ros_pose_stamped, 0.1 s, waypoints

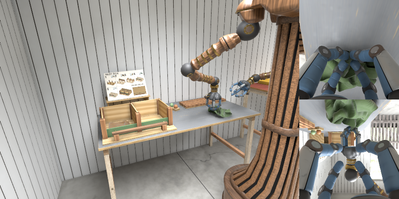R 502 -112 200, 2 91 -42, -70 31 64, 49, tips 0 -34 179, 35 0 179, 0 35 179, -34 0 179. L 493 136 70, 0 0 -100, 59 81 0, 9, tips 0 14 174, 12 0 172, -1 -14 173, -13 1 173. Base. Camera -776 1164 683, 91 -28 -30, -31 -95 -7
right_pose: {position: {x: 0.5020, y: -0.1121, z: 0.1998}, orientation: {x: -0.315, y: 0.782, z: 0.495, w: 0.210}}
right_gripper: {position: 0.0495}
right_thumb: {thumb_x: 0.0000, thumb_y: -0.0345, thumb_z: 0.1788}
right_index: {index_x: 0.0347, index_y: -0.0003, index_z: 0.1787}
right_middle: {middle_x: -0.0002, middle_y: 0.0346, middle_z: 0.1788}
right_ring: {ring_x: -0.0344, ring_y: 0.0001, ring_z: 0.1790}
left_pose: {position: {x: 0.4934, y: 0.1357, z: 0.0697}, orientation: {x: 0.309, y: 0.951, z: 0.000, w: 0.001}}
left_gripper: {position: 0.0086}
left_thumb: {thumb_x: 0.0000, thumb_y: 0.0145, thumb_z: 0.1736}
left_index: {index_x: 0.0124, index_y: 0.0002, index_z: 0.1723}
left_middle: {middle_x: -0.0005, middle_y: -0.0137, middle_z: 0.1729}
left_ring: {ring_x: -0.0129, ring_y: 0.0006, ring_z: 0.1728}
base: {forward: 0.0000, left: 0.0000, turn_left: 0.000}

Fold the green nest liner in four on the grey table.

right_pose: {position: {x: 0.5018, y: -0.1121, z: 0.2004}, orientation: {x: -0.316, y: 0.783, z: 0.493, w: 0.209}}
right_gripper: {position: 0.0491}
right_index: {index_x: 0.0348, index_y: -0.0003, index_z: 0.1786}
right_middle: {middle_x: -0.0002, middle_y: 0.0347, middle_z: 0.1787}
right_ring: {ring_x: -0.0345, ring_y: 0.0001, ring_z: 0.1790}
left_pose: {position: {x: 0.4934, y: 0.1357, z: 0.0957}, orientation: {x: 0.312, y: 0.950, z: 0.000, w: 0.002}}
left_gripper: {position: 0.0000}
left_thumb: {thumb_x: 0.0000, thumb_y: -0.0047, thumb_z: 0.1604}
left_index: {index_x: -0.0157, index_y: 0.0004, index_z: 0.1510}
left_middle: {middle_x: 0.0000, middle_y: 0.0156, middle_z: 0.1505}
left_ring: {ring_x: 0.0160, ring_y: -0.0005, ring_z: 0.1504}
base: {forward: 0.0000, left: -0.0004, turn_left: 0.000}
